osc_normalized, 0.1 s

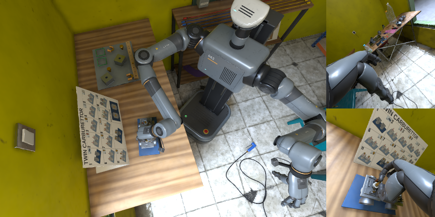R 625 -86 120, 1 1 -100, 53 -85 0, 0, tips 17 35 107, 25 54 108, 6 45 65, -13 42 58. L 422 509 240, 1 0 -100, -64 -77 0, 96, tips 17 13 122, 29 -106 123, 6 -107 125, -18 -107 121. Base. Camera 710 149 1064, -27 -28 -92, -66 75 -3

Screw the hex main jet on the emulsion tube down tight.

[-0.001, 0.002, 0.003, 0.000, 0.003, -0.151, 1.00, 0.000, 0.000, 0.000, 0.000, 0.000, 0.000, 0.000, 0.000, 0.000, 0.000, 0.000, 0.000, 0.000, 0.000, 0.000, 0.000, 0.000, 0.000, -1.00, 0.000, 0.000, 0.000, 0.000, 0.000, 0.000, 0.000, 0.000, 0.000, 0.000, 0.000, 0.000, 0.000, 0.000, 0.000]
